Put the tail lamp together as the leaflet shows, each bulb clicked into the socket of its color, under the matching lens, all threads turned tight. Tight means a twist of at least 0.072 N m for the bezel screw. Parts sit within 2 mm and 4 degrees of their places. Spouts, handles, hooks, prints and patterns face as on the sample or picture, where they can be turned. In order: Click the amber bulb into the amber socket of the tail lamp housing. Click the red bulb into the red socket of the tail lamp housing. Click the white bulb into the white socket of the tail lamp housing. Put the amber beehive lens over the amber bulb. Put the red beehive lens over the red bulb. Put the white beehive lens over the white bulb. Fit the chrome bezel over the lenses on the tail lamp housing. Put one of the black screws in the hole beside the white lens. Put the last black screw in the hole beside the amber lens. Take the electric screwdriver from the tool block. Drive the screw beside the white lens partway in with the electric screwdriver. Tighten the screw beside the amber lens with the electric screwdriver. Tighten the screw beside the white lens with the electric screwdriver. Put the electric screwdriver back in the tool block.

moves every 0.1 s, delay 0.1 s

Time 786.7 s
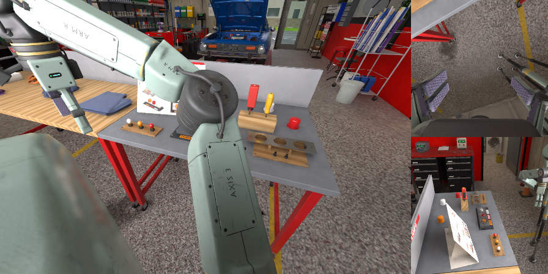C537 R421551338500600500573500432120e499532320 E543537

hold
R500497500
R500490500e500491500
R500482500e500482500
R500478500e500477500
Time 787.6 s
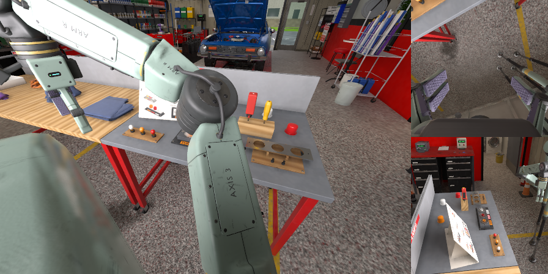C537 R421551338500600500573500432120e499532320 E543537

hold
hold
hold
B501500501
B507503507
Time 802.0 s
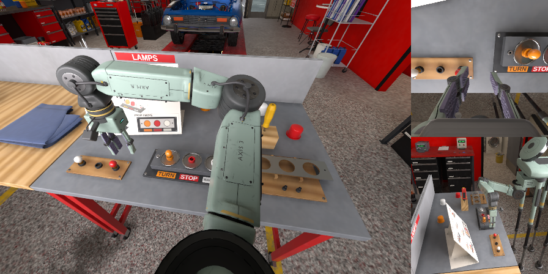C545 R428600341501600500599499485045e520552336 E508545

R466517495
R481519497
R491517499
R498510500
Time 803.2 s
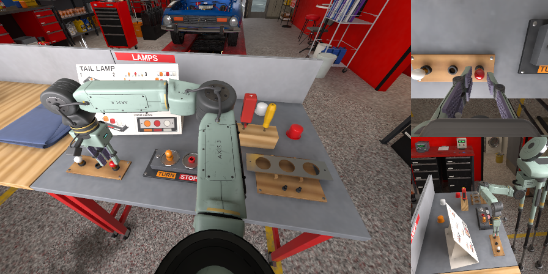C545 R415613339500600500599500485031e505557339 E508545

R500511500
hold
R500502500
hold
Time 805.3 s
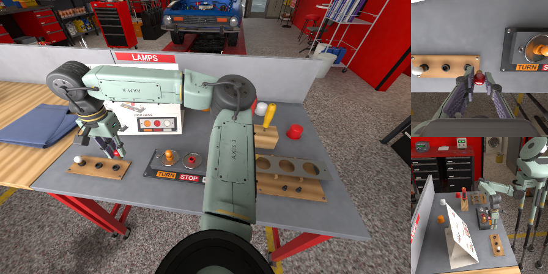C545 R428601339500600501599500485022e518552336 E508545

R554493504
R556493504
R556493504
R555493504
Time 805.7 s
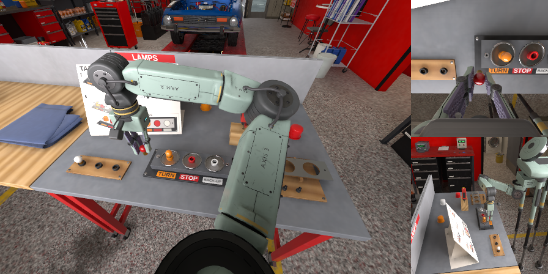C545 R451598341500600500599500485022e539553329 E508545

R555493504e546492466
R554496503e543492464
R551500503e538501467
R541511503
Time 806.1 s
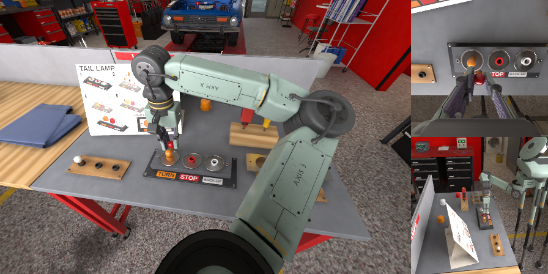C545 R474595342500600500599500485022e558552316 E508545

R529524502e522514482
R515527501e513503487
R506523501e506495491
R501513500e502496496
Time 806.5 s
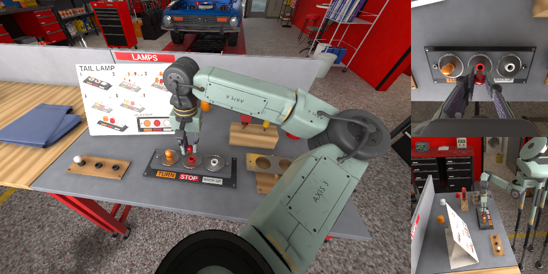C545 R486603343500600500599500485022e568556308 E508545

Re501500499
R500501500
hold
hold
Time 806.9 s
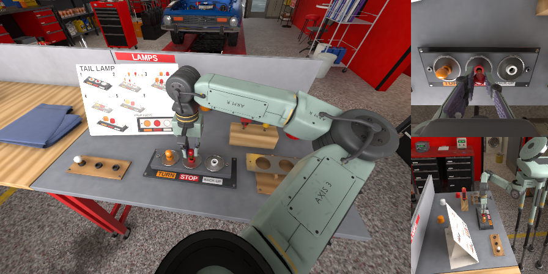C545 R487606343500600500599500485022e569556307 E508545

R499504501
R499509501
R500513500
R500513500
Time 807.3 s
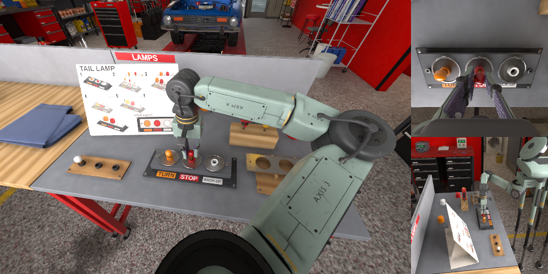C545 R487609343500600500599500485022e569556307 E508545

R500511500
R500511500
R500512500
R500515500
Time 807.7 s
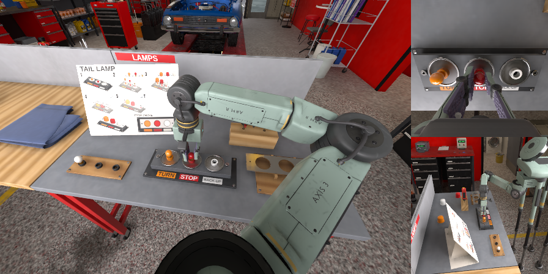C545 R487612344500600501599500485022e569558308 E508545

R500515500
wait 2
R500511500
R500507500
R500503500
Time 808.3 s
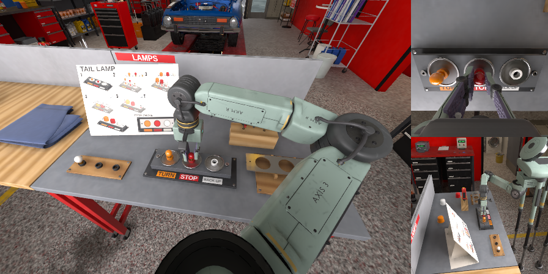C545 R487612344500600501599500485022e569558308 E508545

R500499500
R500498500
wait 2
R500500500500500500500
hold
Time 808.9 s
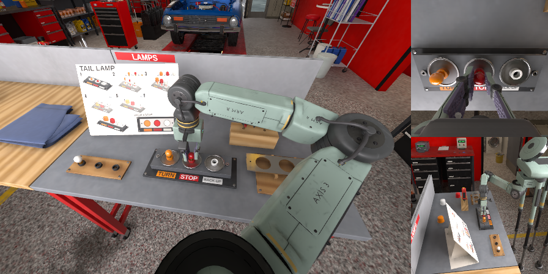C545 R487611343500600500599500485022e569558307 E508545

hold
hold
R500500500500500500510
R500500500500500500508
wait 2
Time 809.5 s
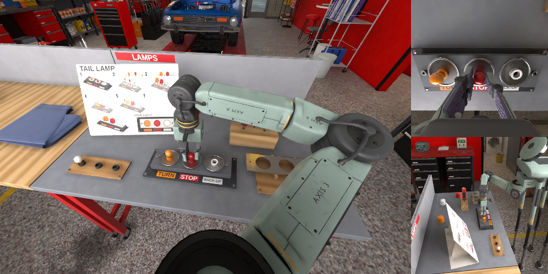C545 R487611343500600500599500485029e570558307 E508545

R500497500
R500490500
R498481500
R493470500
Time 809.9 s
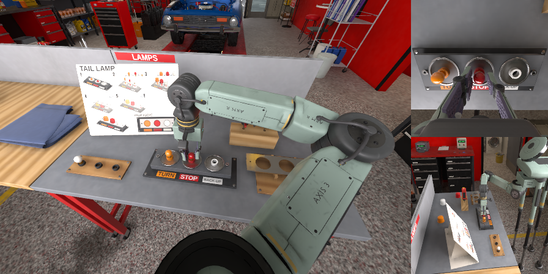C545 R487610343500600500599500485030e569558307 E508545

R483467500500500500515
R468475500
R455487501
R446497501
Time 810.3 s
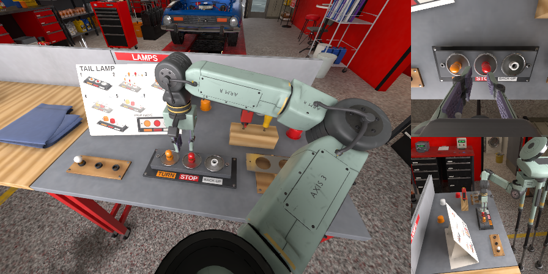C545 R480598343500600500599500485034e563551311 E508545

R442502500
R441504500
R441504500
R442504500
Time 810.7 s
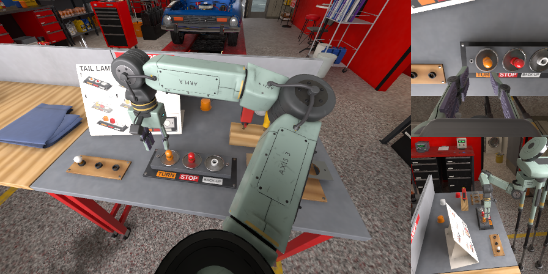C545 R456597343501600500599499485045e544546324 E508545

R443504500
R442504501e445512521
R441504501e444514518
R442504500e444509512
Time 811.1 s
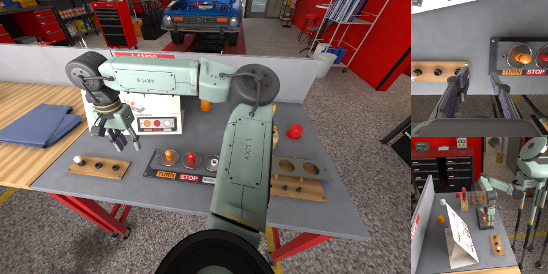C545 R432599344501600500599499485045e521546333 E508545

R443503500
R442504500
R441505501
R441504501
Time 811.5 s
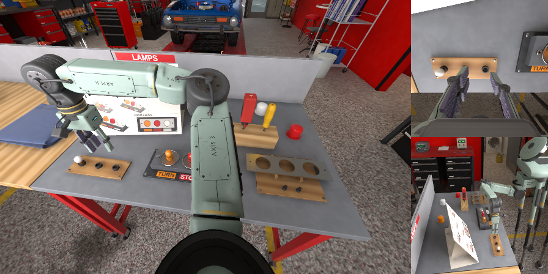C545 R408600344501600500599499485045e497549337 E508545

R446506501
R455512500
R467517501
R483518502
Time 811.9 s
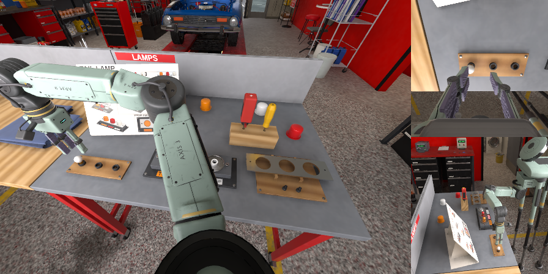C545 R385603343501600500599499485045e474552333 E508545

R494515501
hold
R500502501
hold
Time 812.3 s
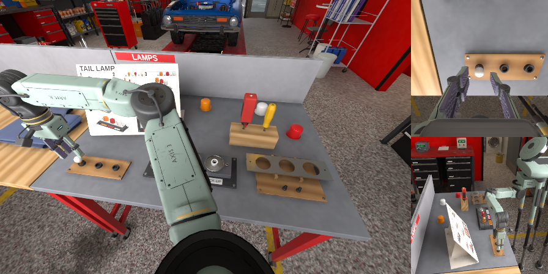C545 R381609344500600500599500485045e470556333 E508545

R500500500
R500502500500500500486
R500505500
R500510500
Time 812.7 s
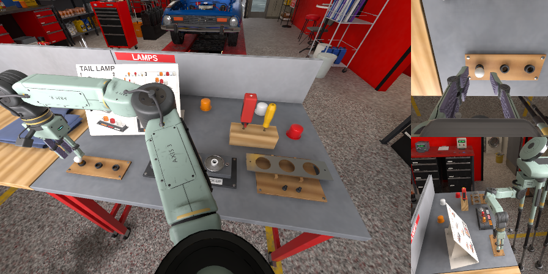C545 R381609344500600500599500485043e470556333 E508545

R500516499
R500518499
R500515499
R500510500
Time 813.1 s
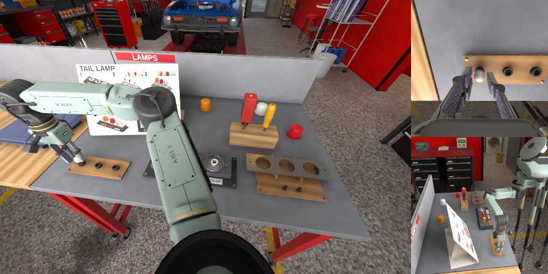C545 R381615344500600500599500485031e470558334 E508545

hold
hold
R500500500500500500469
hold
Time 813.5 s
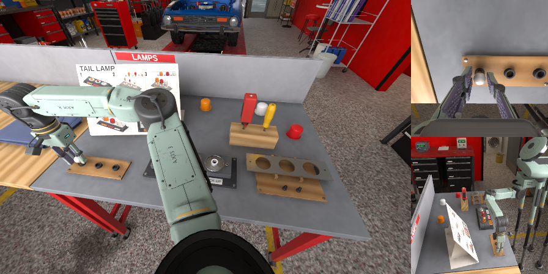C545 R381617344500600500599500485031e470559334 E508545

hold
hold
hold
hold
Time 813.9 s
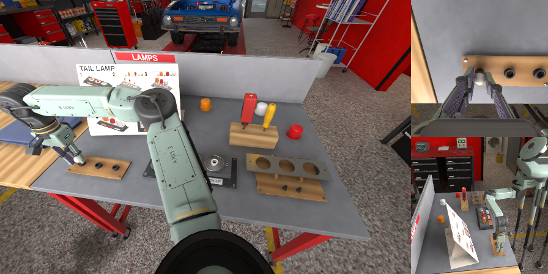C545 R381617344500600500599500485022e470559334 E508545

R500499500
R500494500
R500487500
R505476500
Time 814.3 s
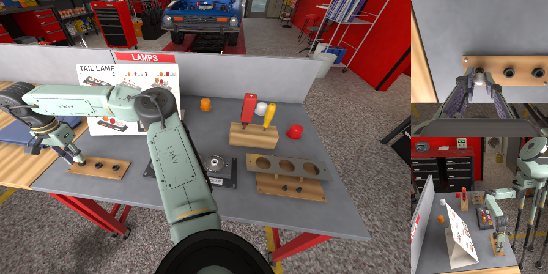C545 R381616344500600500599500485022e470559334 E508545

R512466499
R527467499
R542477499
R552488499
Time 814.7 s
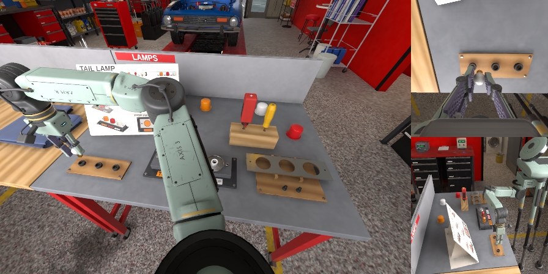C545 R388603343500600501599501485022e476553334 E508545

R557493499
R559496499
R559496498
R558496498
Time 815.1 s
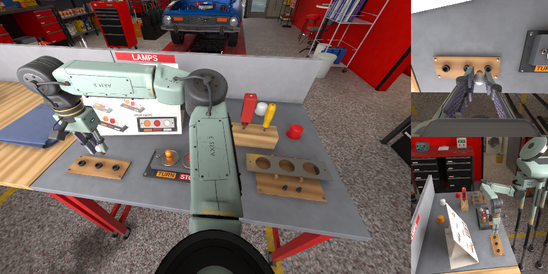C545 R412600343499600501599501485022e499549337 E508545

R559496499
R558496499
R559496498
R559496498
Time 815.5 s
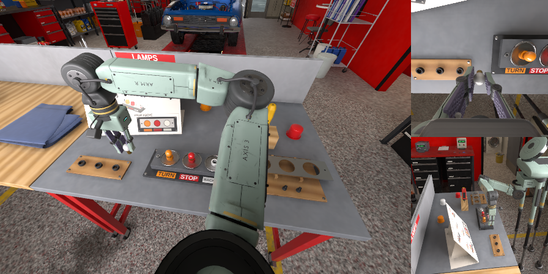C545 R436598342499600501599501485022e523549334 E508545

R559496498
R559496499
R557496499e549506472
R558496499e547508469
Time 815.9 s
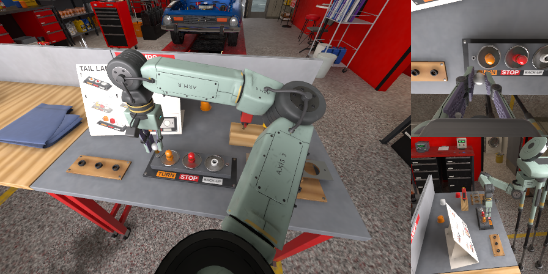C545 R461597341499600501599501485022e546551325 E508545

R559496499e546508465
R558496499e542497458
R558496499e539495454
R556498498e534503457
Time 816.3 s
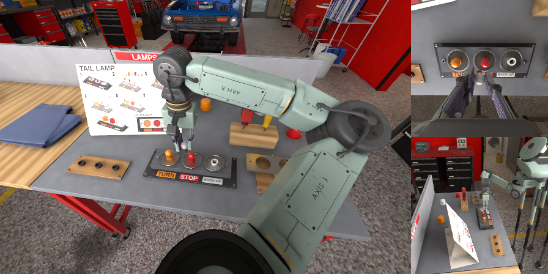C545 R485595341500600501599500485022e565553309 E508545

R553503498e530500455
R543515499e523500461
R530527499e516509475
R514529500e509514490
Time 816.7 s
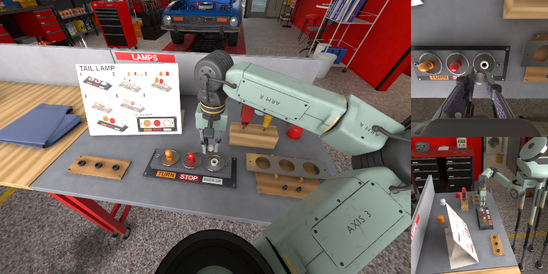C545 R505598340500600500599500485022e578553291 E508545

R506523501
R501512500
hold
hold
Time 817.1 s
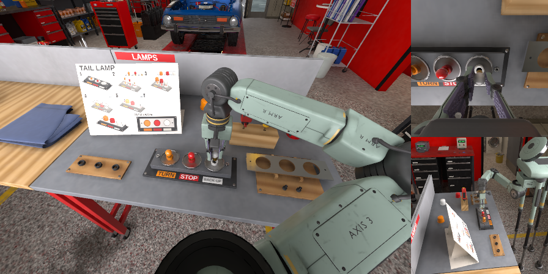C545 R508606340500600500599500485022e581557288 E508545

hold
R500504501
R500509501
R500512501
R500512500
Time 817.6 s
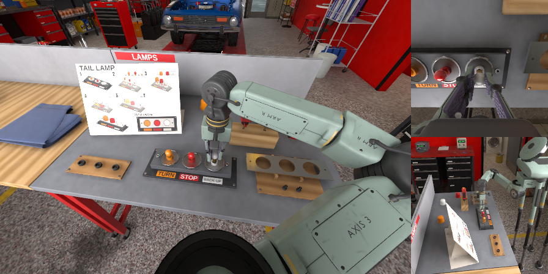C545 R508608340500600500599500485022e581558288 E508545

R500511500
R500511500
R500511500
R500514500
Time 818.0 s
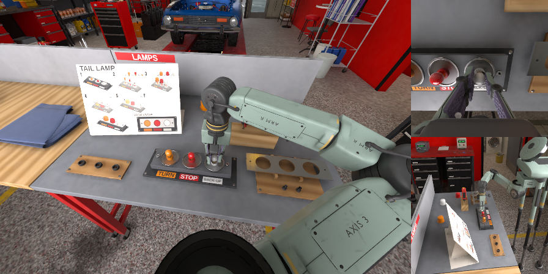C545 R508611340500600501599500485022e582560289 E508545

hold
hold
R500510500
R500506500
R500502500
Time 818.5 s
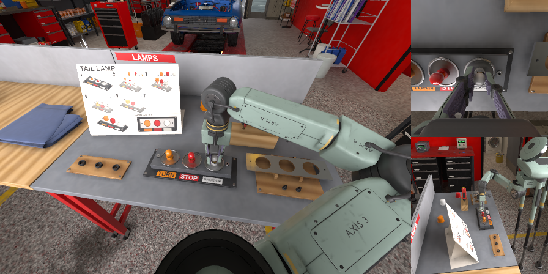C545 R508611340500600501599500485022e582560289 E508545

R500498500
hold
hold
R500500500500500500500
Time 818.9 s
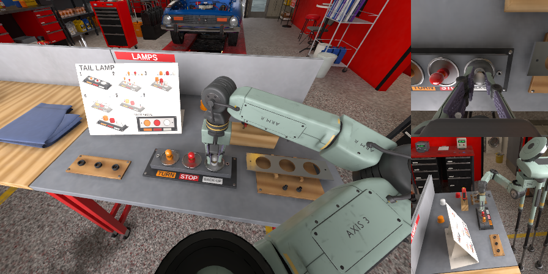C545 R508611340500600501599500485022e582560288 E508545

hold
hold
hold
R500500500500500500510
R500500500500500500508
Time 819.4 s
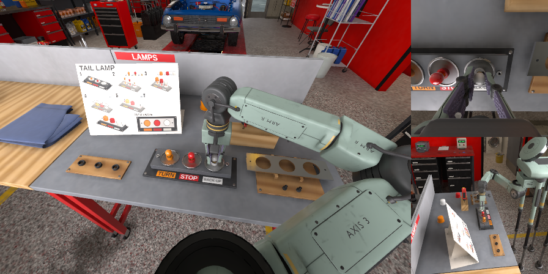C545 R508611340500600501599501485022e582560288 E508545

hold
hold
hold
R500495500
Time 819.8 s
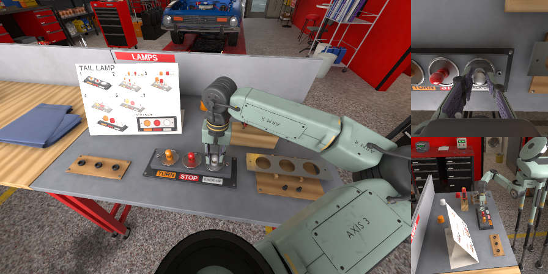C545 R508611340499600501599501485030e582560288 E508545

R499488500499500499500
R499479502
R499474505
R496478515
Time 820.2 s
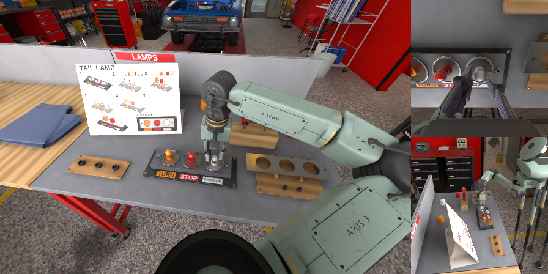C545 R507606340500600500599500485030e581557289 E508545

R492487526
R488496538
R486501545
R485502549
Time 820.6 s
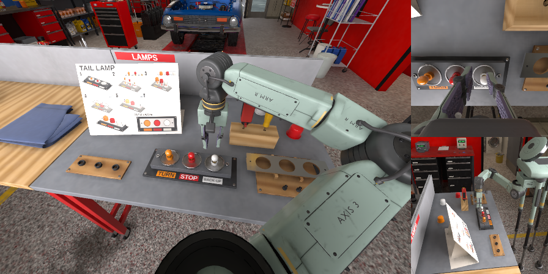C545 R505600350500600500599500485030e575554297 E508545

R485503550
R485503549
R485504548
R487505543
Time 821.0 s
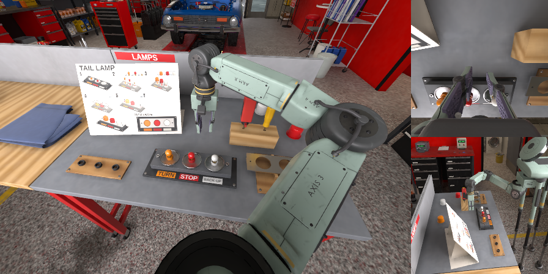C545 R498601371500600499599500485030e564554311 E508545

R490507534
R493509522
R497512510
R500509503
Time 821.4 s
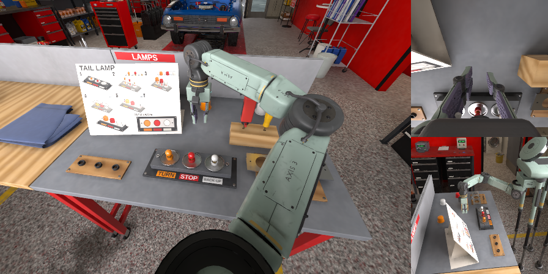C545 R494603385500600499599499485030e555556321 E508545

hold
R500500500
hold
hold
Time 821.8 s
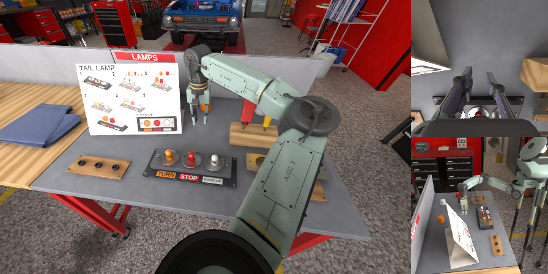C545 R494606386500600500599500485030e555557321 E508545

B506497500
B519491500
B533484500
B544479500
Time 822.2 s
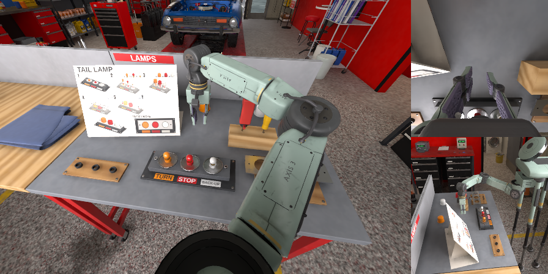C545 R494605386501600500599500485030e554557320 E508545

B547477500
B545478500
B534483500
B520490500
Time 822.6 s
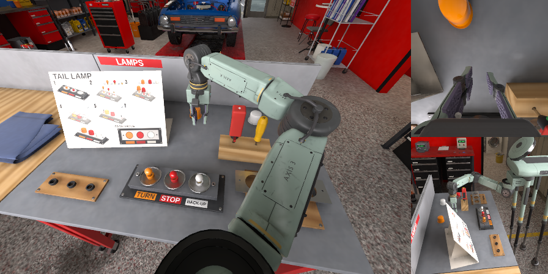C545 R494606386500600500599500485030e553557319 E508545

hold
hold
hold
hold
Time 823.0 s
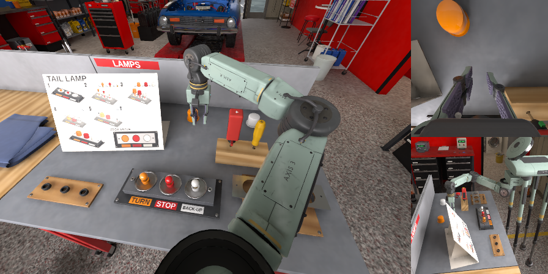C545 R494605386500600500599500485030e555557321 E508545

hold
hold
R498497504500501500540
R497495511500502500540
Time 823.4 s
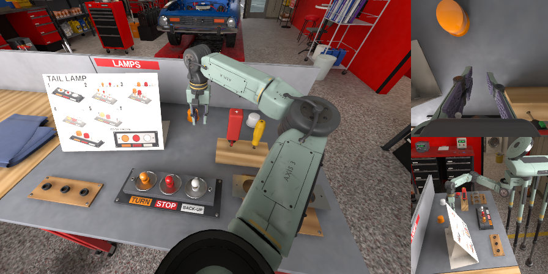C545 R494605386500600500599500485030e555557321 E508545

R494489521500505500540
R491485529500507500540
R488480537500508500500
R487479541500509500500
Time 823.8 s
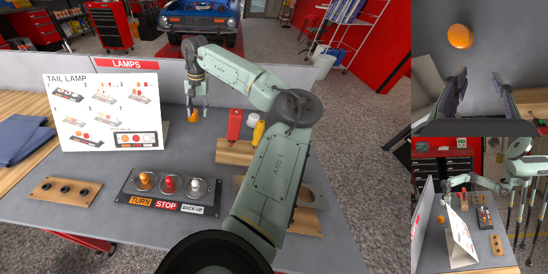C545 R491600396500600499597500478056e548555325 E508545

R486477542501509500500
R488481538501509499500
R490491531501508499500
R493502523501507500500
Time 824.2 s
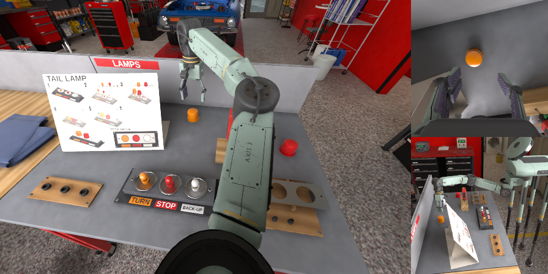C545 R486592412500600499594500465076e528553334 E508545

R497510514
R499511507501502500500
R499508502
hold
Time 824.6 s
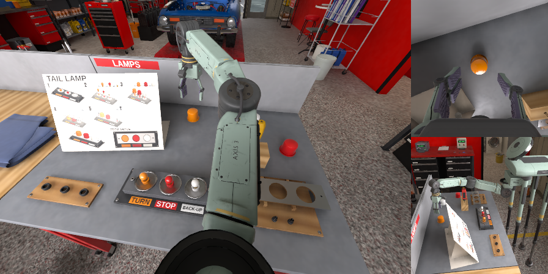C545 R484595417500600499592500460076e519554336 E508545

hold
hold
hold
Re500490496
Re498483495
